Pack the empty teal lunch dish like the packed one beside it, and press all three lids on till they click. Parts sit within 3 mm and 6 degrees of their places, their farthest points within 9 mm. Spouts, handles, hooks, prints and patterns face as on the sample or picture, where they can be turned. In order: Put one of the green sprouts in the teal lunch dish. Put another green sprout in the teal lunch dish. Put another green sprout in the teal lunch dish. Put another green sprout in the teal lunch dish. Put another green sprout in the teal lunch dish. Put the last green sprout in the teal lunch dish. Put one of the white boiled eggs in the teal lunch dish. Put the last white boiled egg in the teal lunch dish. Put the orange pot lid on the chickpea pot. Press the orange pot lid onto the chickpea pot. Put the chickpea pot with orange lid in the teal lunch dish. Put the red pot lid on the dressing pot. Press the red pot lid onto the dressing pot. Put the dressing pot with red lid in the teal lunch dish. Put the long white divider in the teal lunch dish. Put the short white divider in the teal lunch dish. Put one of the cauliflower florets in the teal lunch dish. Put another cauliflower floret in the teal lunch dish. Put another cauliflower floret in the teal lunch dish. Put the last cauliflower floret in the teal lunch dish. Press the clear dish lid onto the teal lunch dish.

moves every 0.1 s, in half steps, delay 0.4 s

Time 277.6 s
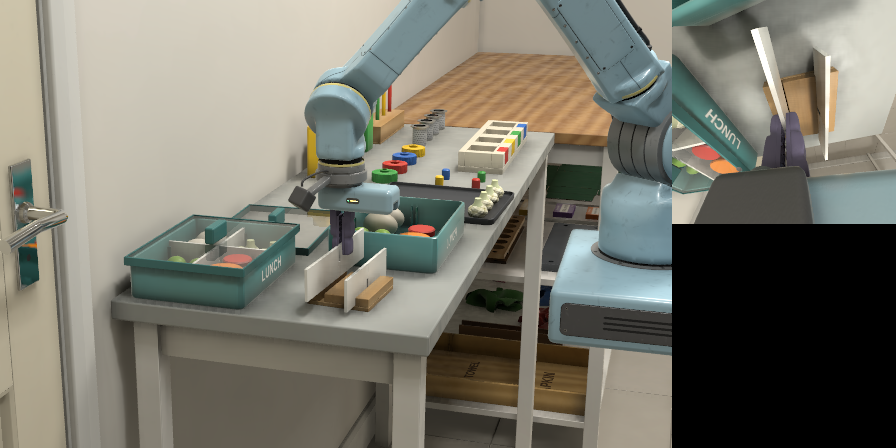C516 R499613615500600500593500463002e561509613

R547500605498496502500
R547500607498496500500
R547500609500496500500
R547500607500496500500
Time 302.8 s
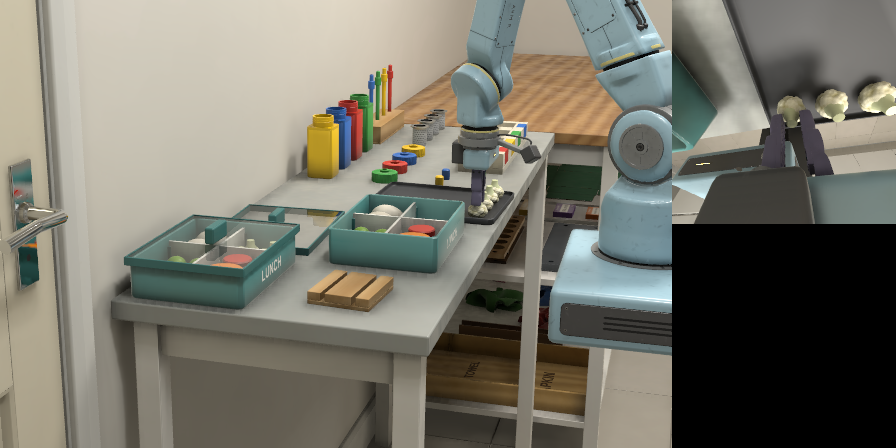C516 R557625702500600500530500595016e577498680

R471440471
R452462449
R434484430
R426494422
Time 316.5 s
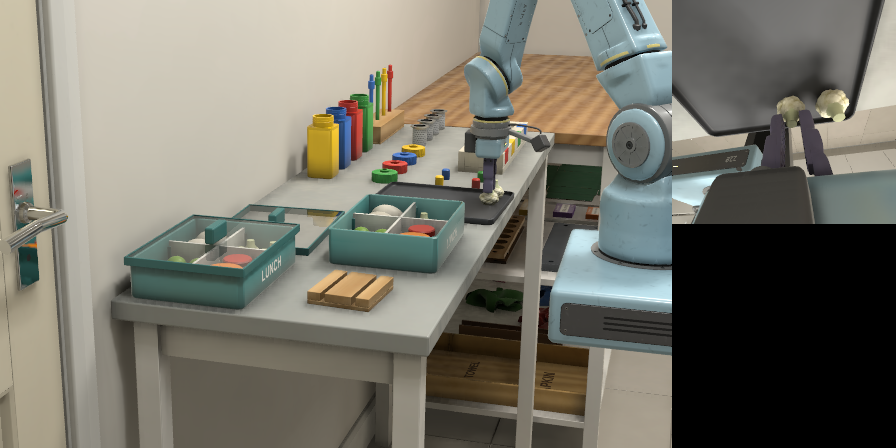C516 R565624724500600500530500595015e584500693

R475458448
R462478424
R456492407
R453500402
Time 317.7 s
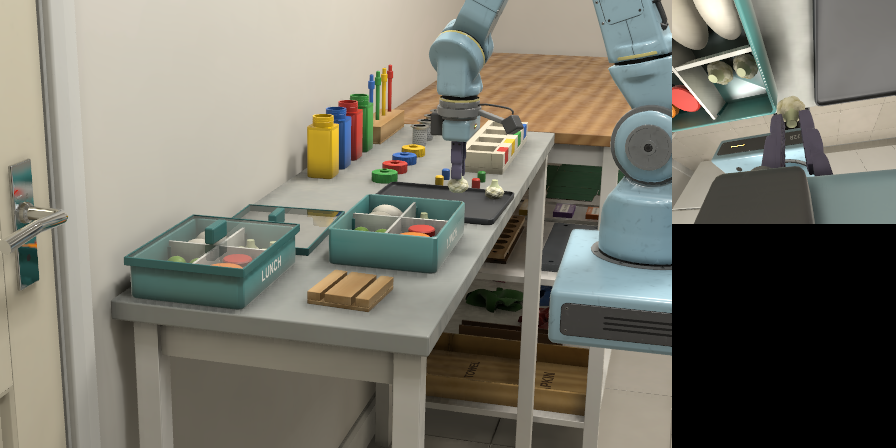C516 R544610681500600501530499595015e585491663

hold
hold
hold
R500506502
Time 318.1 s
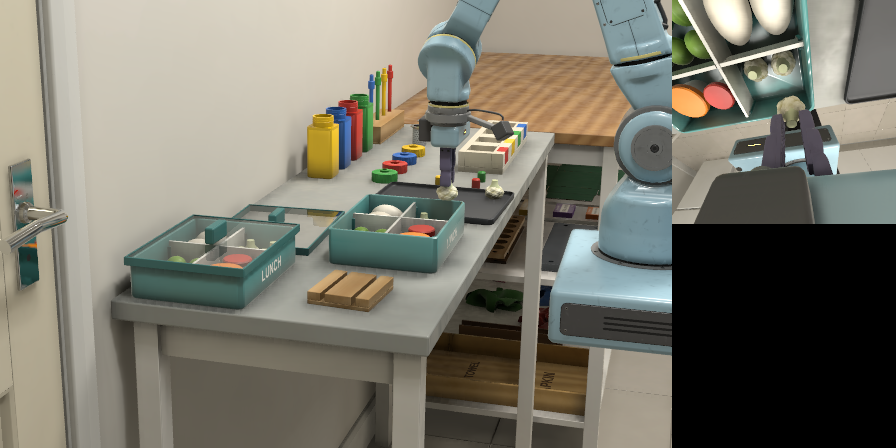C516 R540610674500600501530499595015e584491660

R500516502
R500532500
R500544500
R500550500498500500500
R500548500
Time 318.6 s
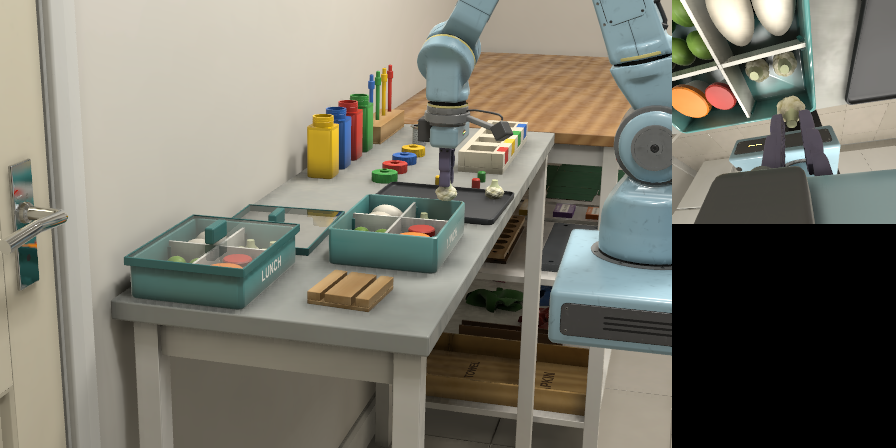C516 R540611674500600500530500595015e582492661

R500536500
R500522500
hold
R500502500500500500505
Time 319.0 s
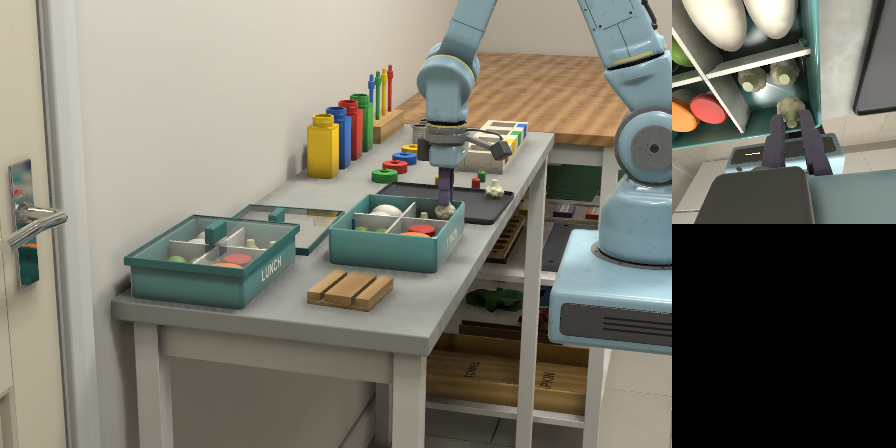C516 R540622674500600499530501595015e572496664

hold
hold
hold
hold
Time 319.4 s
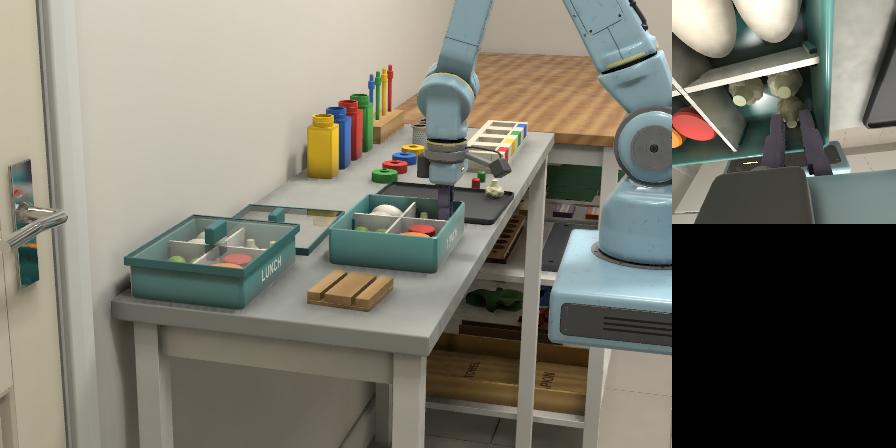C516 R540625674500600499530501595015e569498665

hold
R500488500
R500474500
R502462500
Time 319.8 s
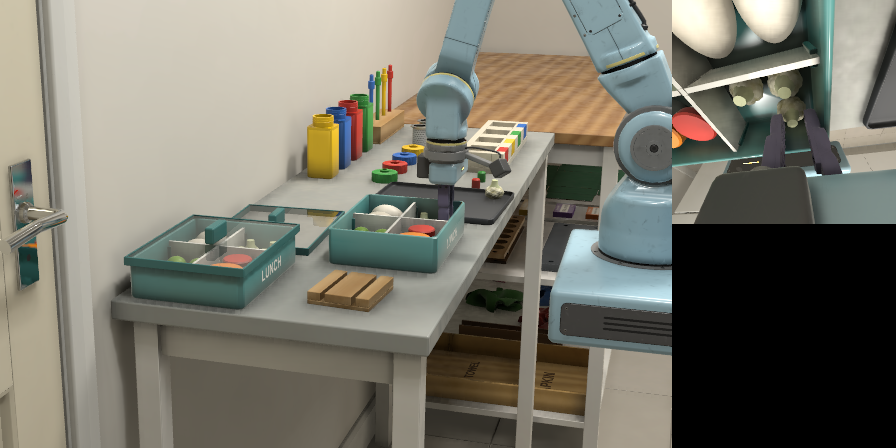C516 R540625674500600499530501595020e569498665

R503460505
R512474526
R523490550500500498504
R534500573
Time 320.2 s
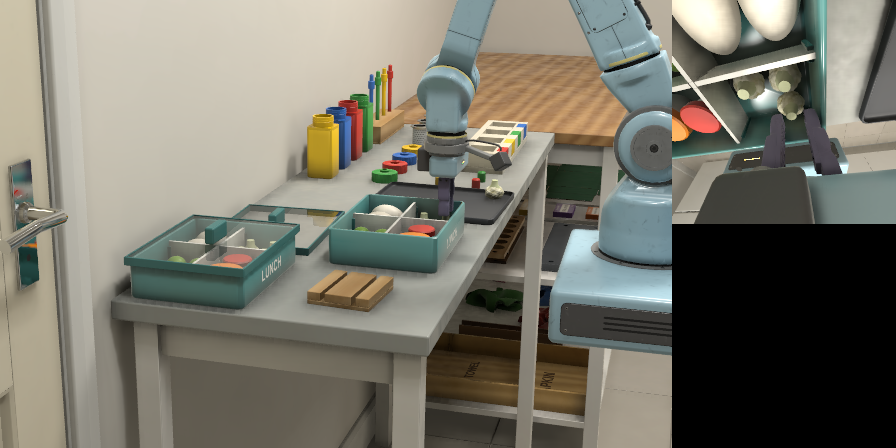C516 R540620674500600500530501596020e574495664

R541500589
R545500597
R545500599502500502500
R546502601
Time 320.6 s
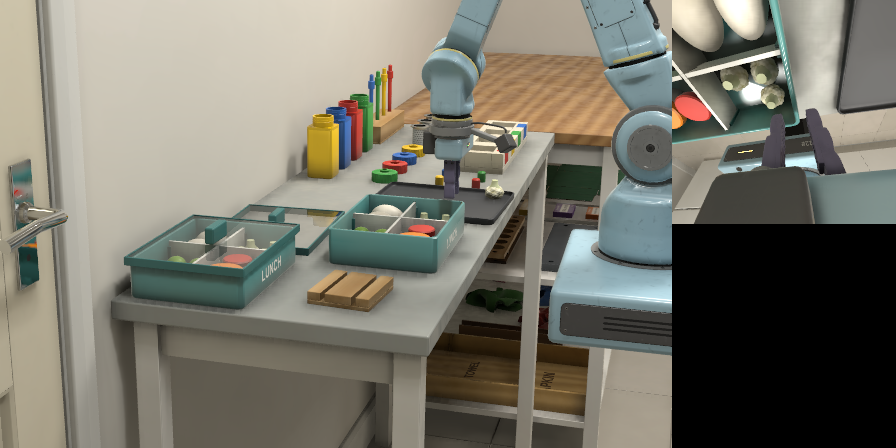C516 R545617684501600499530500595024e580494668

R545502599
R546504601
R545506597
R541508589
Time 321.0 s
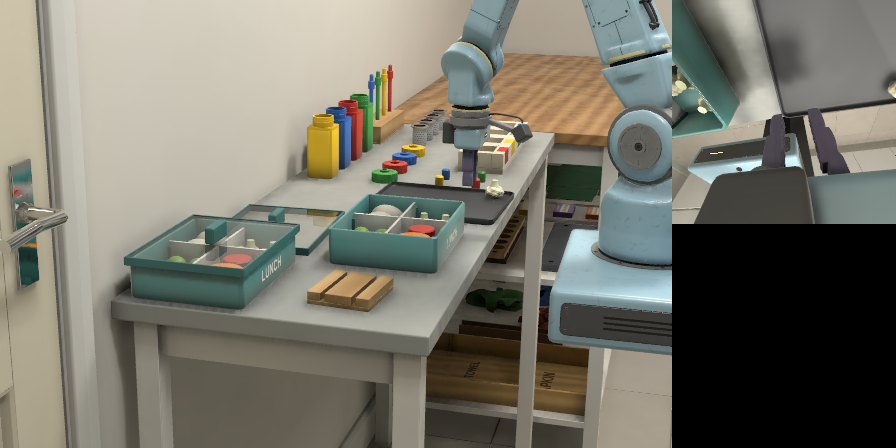C516 R557617708500600500530500596024e585494678

R535508577
R523506552
R512506526
R504504507
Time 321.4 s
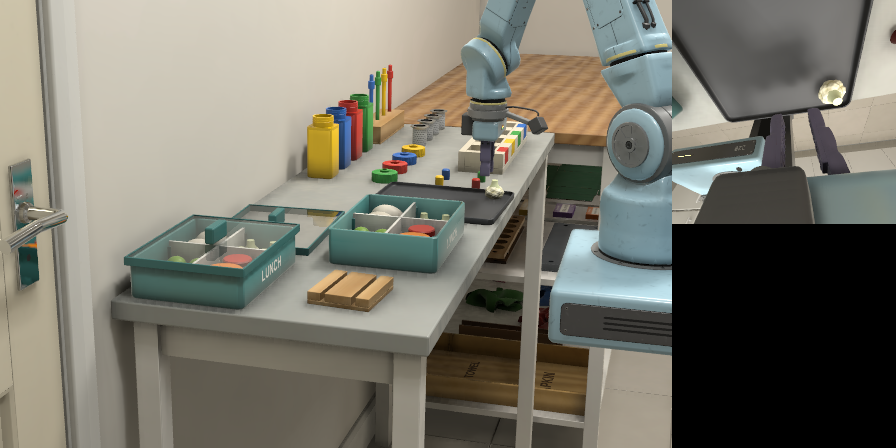C516 R565618726500600500530500596024e589497690

hold
hold
R500498500
R500500500
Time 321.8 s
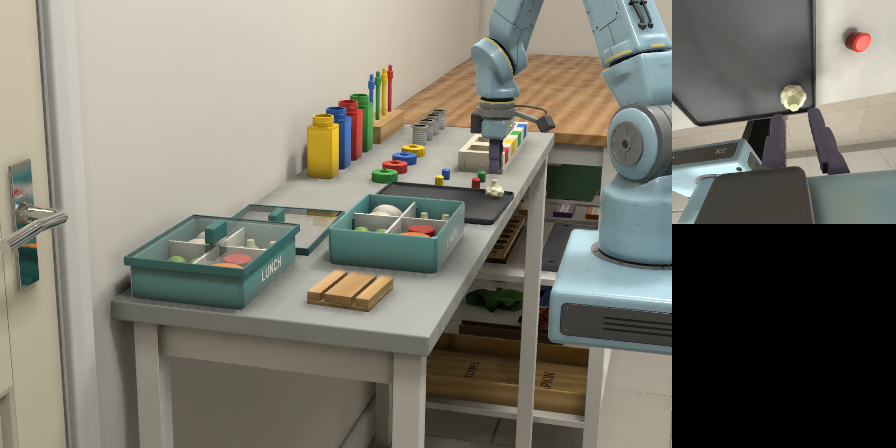C516 R569619733500600500530500596024e591499695

R500510500
R500520500
R500528500
R500532500
R501520504
